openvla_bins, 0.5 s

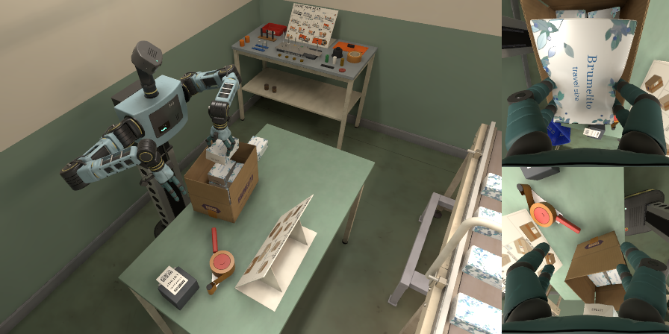R -317 88 1321, 26 66 70, -64 -42 64, 99, tips 19 -58 131, 19 57 131, -19 57 131, -19 -58 131. L -134 -86 1465, -4 66 75, 90 35 -25, 68, tips 18 41 131, 19 -43 131, -19 -44 131, -19 43 131. Base. Camera 1338, -6 -70 -72

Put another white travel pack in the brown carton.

127 128 128 128 128 128 227 128 128 128 128 128 128 128 128 128 128 128 128 89 154 122 129 125 128 121 128 128 128 128 128 128 128 128 128 128 128 128 128 128 128
